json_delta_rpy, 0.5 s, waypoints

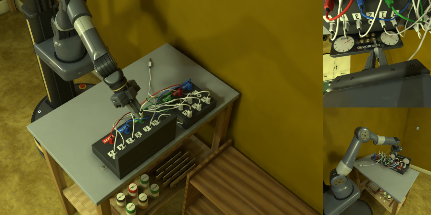R 723 -112 997, 59 16 -79, -26 96 0, 13. Base. Camera 1470 -730 2144, -47 46 -75, 68 73 2

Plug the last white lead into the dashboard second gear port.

{"arm": {"position": {"x": 2.1, "y": 0.6, "z": -78.5}, "rotation": {"roll": 0.0, "pitch": -0.2, "yaw": -0.2}, "grip": 0.00}, "base": {"forward": -0.1, "left": -0.1, "turn_left": 0.0}}
